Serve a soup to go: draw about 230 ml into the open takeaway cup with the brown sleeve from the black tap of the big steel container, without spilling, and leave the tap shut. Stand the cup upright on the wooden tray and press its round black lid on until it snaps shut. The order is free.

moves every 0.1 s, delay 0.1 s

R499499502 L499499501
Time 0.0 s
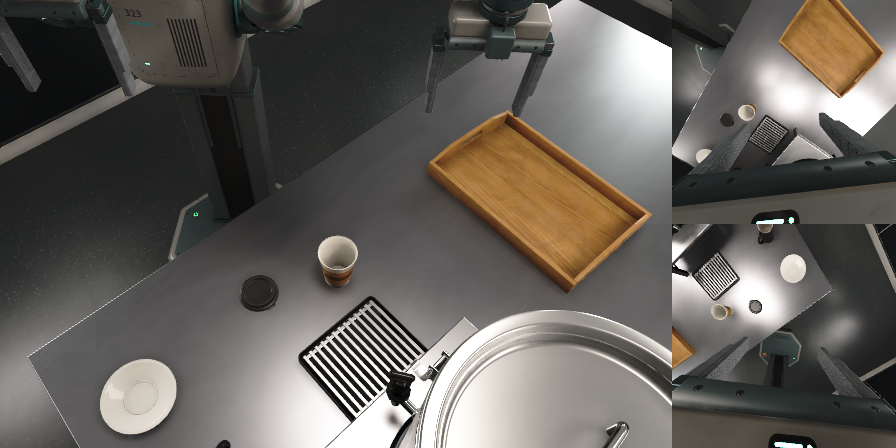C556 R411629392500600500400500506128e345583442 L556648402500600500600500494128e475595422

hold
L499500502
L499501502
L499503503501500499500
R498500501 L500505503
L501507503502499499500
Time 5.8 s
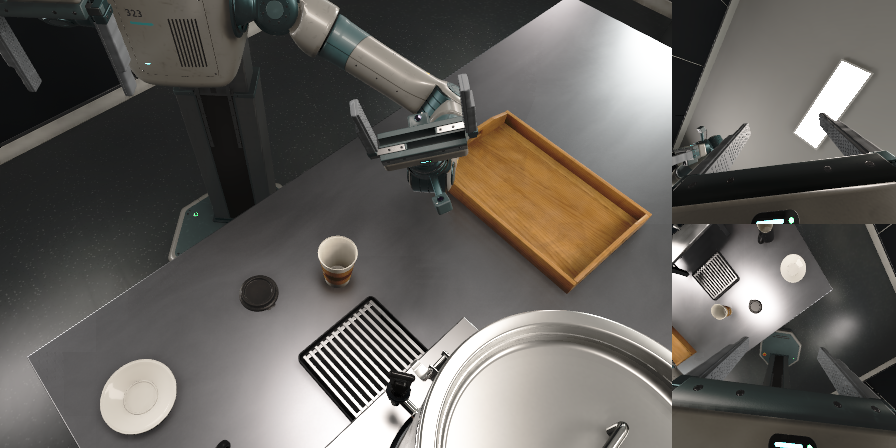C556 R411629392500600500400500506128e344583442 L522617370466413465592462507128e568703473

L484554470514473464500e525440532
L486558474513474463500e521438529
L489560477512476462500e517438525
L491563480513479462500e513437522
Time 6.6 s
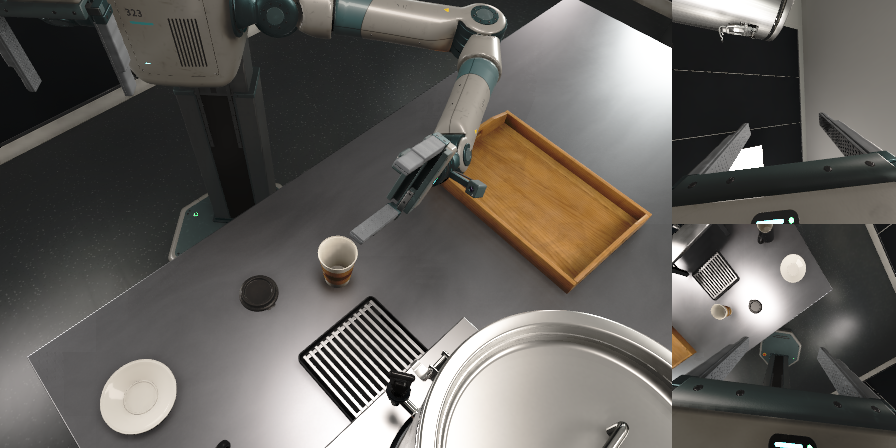C556 R411629392500600500400500506128e344583442 L516655354446466423532407519128e577666487

L513565496538490500500e500469512
L512559503538491506500e500480512
L511556510536492509500e500485512
L508554516535492511500e501487511
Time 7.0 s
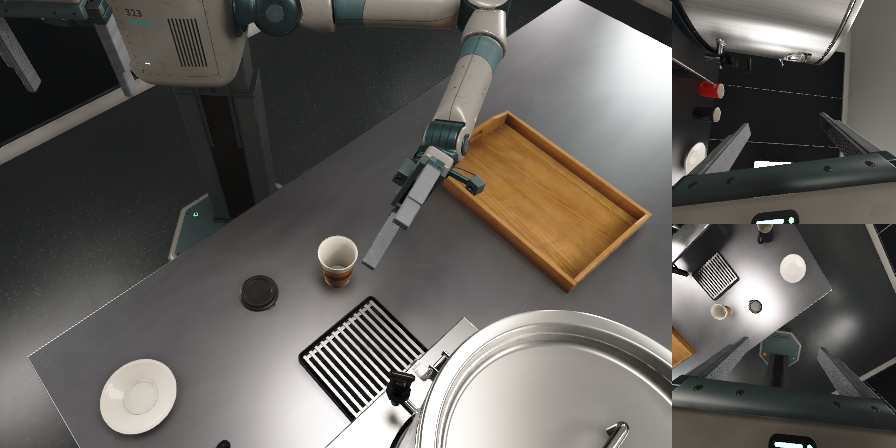C556 R411629392500600500400500506128e344583442 L520675351454500411530406485128e577657491

L506552522534492511500e501490511
L504551527533493511500e500491513
L502549531532493511500e500494512
L500546535530494510500e500495512
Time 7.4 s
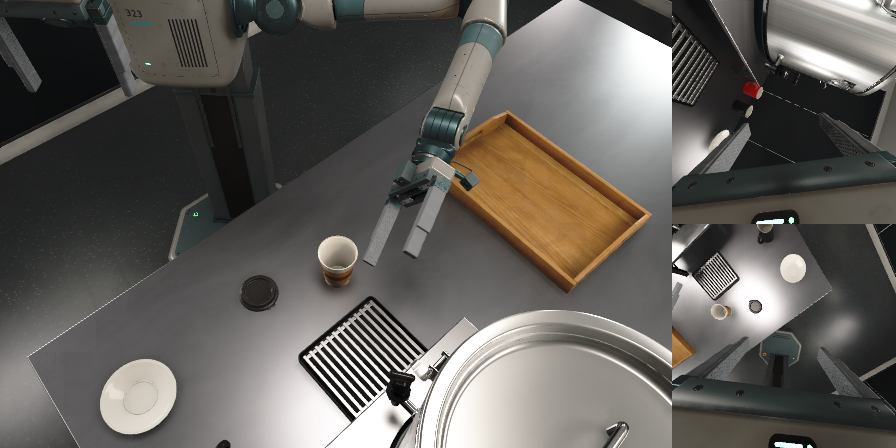C556 R411629392500600500400500506128e344583442 L523691357460526412542420457128e577653496

L498544538529494510500e500496512
L497541540528495510500e500497512
L496537542527495510500e500498512
L494534543525495509500e500499512
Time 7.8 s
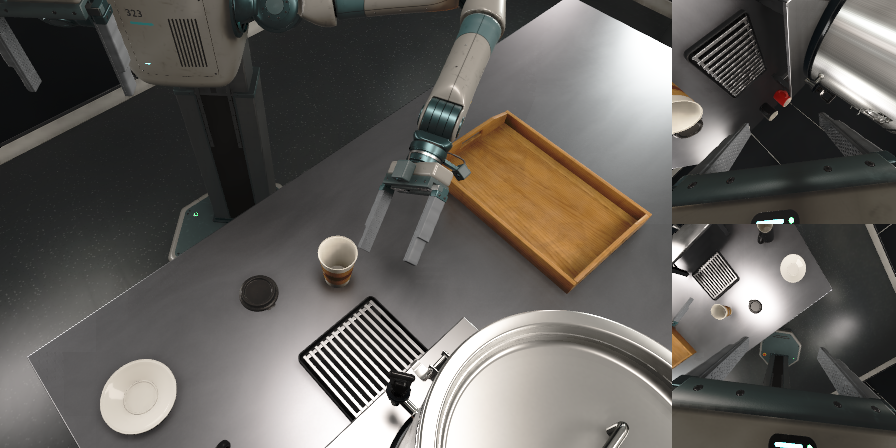C556 R411629392500600500400500506128e344583442 L524705368461548421553442438128e577651500

L493530543524496509500e500500511
L493527542522496508500e500500511
L492524541521497508500e500501510
L491521539519498507500e500502509
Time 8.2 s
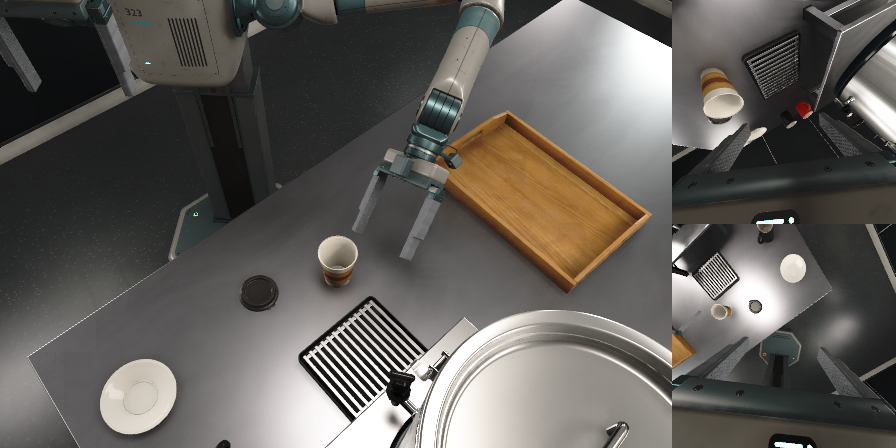C556 R411629392500600500400500506128e344583441 L522714380459562433561464429128e577650504

L491518537518498507500e500502508
L490515535516498506500e500502508
L491512533515498506500e500502508
L491510530513499505500e500502506
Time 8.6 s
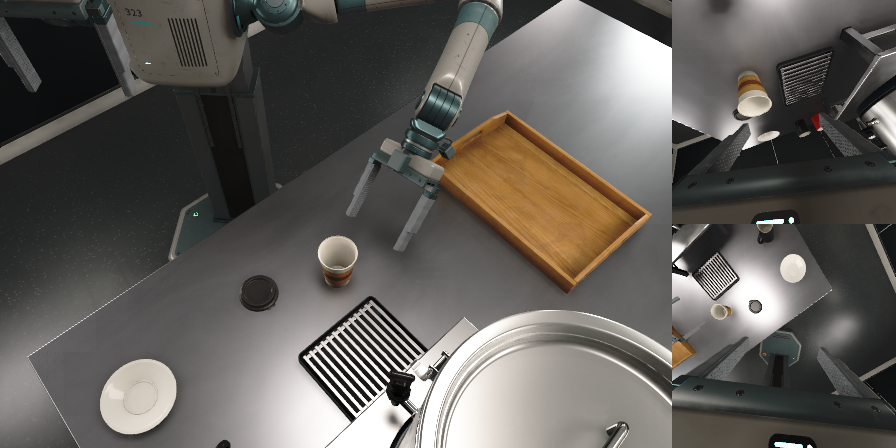C556 R411629392500600500400500506128e344583441 L520720391456570444565482426128e577650507

L492508527512499505500e500502505
L492507523510499504500e500502503
L493505520508500503500e500502503
L494503516506500503500
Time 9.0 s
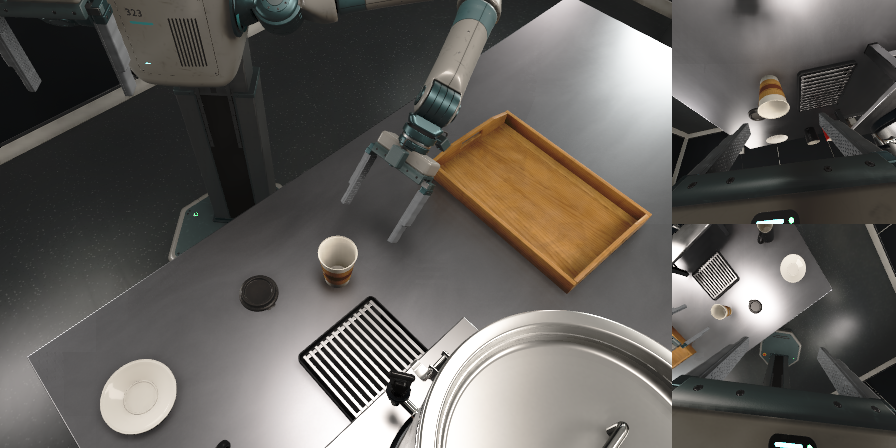C556 R411629392500600500400500506128e344583441 L518723399453575453566494425128e577650509

L496502512505500502500
L497501509
L498500505
hold
